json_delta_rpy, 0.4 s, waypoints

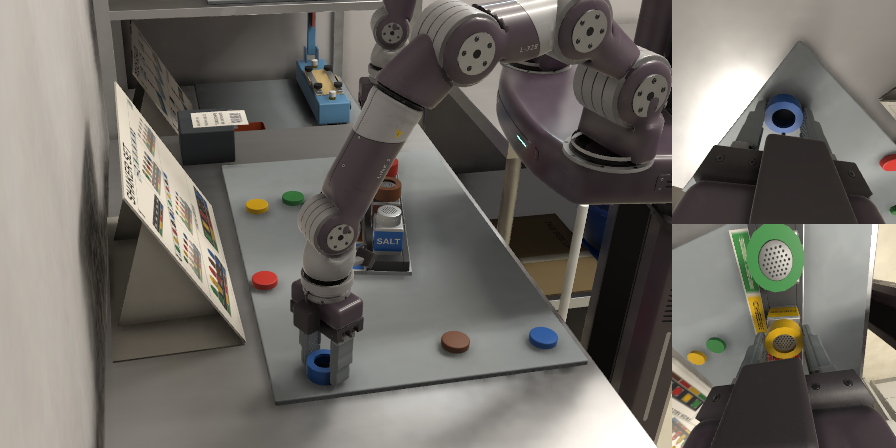R 336 -194 111, 1 0 -100, -100 -2 -1, 50. L 482 354 29, 0 0 -100, 61 -79 0, 50. Base. Camera 559 1276 796, -8 -86 -51, -100 8 2

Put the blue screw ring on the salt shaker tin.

{"right": {"position": {"x": 0.5, "y": -0.4, "z": -1.1}, "rotation": {"roll": 0.1, "pitch": 0.1, "yaw": -39.9}, "grip": 0.69}, "left": {"grip": 0.49}, "base": {"forward": 0.0, "left": -0.1, "turn_left": 0.0}}
